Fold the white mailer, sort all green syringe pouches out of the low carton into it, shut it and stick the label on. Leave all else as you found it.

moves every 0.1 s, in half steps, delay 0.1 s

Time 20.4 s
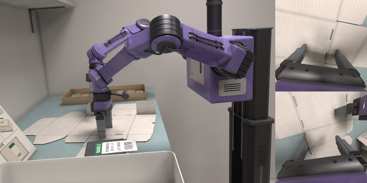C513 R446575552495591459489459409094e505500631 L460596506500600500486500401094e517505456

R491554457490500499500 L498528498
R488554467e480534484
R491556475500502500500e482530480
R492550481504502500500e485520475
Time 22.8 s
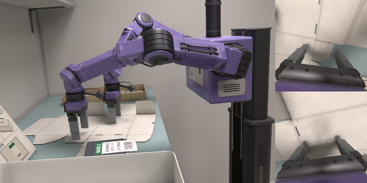C513 R467596544500600500487500401094e504494602 L438591496501600505488505401094e512514460

R500524500
R500526500
hold
hold
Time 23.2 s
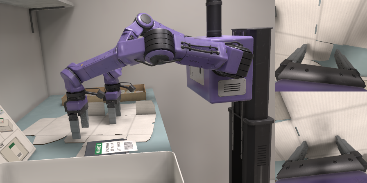C513 R467596544499600500487500401094e504495603 L439591496500600505488505401094e512514460

hold
hold
L492504499
L490506499
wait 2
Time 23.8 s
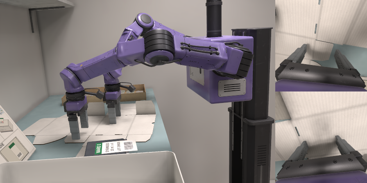C513 R467596544500600500487500401094e504495603 L438591496500600505488505401094e512514461

hold
L494522497
L492538499
L493538509
L496520519
